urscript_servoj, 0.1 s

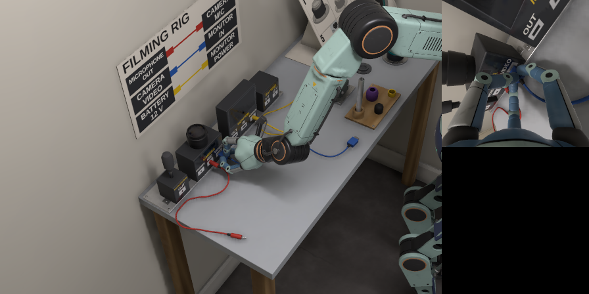R joints -30 54 94 -108 46 -32, 622 190 45, 76 -32 -56, -52 21 -83, 5, tips 0 -1 138, 15 3 144, -15 4 144. Torso joints 280. Base. Camera 233 1287 1309, 24 -64 -73, -96 -25 -9
servoj([-0.5188, 0.9364, 1.6348, -1.8900, 0.8087, -0.5629])
rq_move(245)
set_thumb([0.000, -0.001, 0.138])
set_index([0.015, 0.003, 0.144])
set_middle([-0.015, 0.004, 0.144])
set_torso([0.280])
set_base([0.000, 0.000, 0.0000])

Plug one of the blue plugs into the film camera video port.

servoj([-0.5040, 0.9505, 1.6012, -1.8859, 0.7994, -0.5833])
rq_move(219)
set_thumb([0.000, 0.010, 0.130])
set_index([-0.019, -0.011, 0.118])
set_middle([0.019, -0.010, 0.119])
set_base([0.000, 0.000, -0.0001])
